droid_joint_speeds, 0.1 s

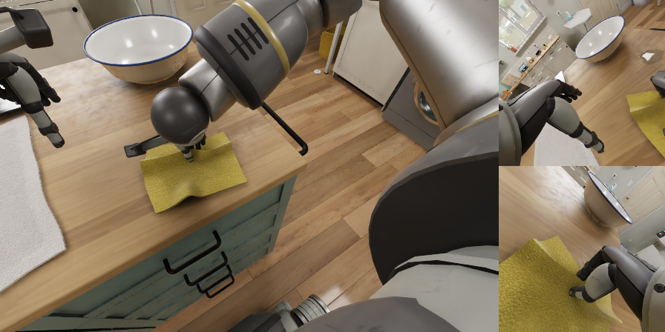R joints -53 148 58 125 -133 76 -65, 588 -85 875, 0 0 -100, 98 -20 0, 14, tips 12 18 105, 17 38 104, 4 51 106, -11 40 103, -24 41 92. L joints 113 39 -74 124 61 -98 80, 593 72 1041, 0 0 -100, -100 0 0, 81, tips 13 10 103, 18 -89 104, 3 -90 105, -11 -90 102, -24 -88 86. Torso joints 168. Camera 253 -38 1251, 49 -30 -82, -52 -85 0

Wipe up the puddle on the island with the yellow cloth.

[0.00, 0.00, 0.00, 0.00, 0.00, 0.00, 0.00, 1.00, -0.001, 0.029, -0.012, -0.007, -0.021, -0.002, 0.000, 0.000, 0.000, 0.000, 0.000, 0.000, 0.000, 0.000, 0.000, 0.00, 0.00, 0.00, 0.00, 0.00, 0.00, 0.00, 0.00, 0.000, 0.000, 0.000, 0.000, 0.000, 0.000, 0.000, 0.000, 0.000, 0.000, 0.000, 0.000, 0.000, 0.000, 0.000, 0.000]
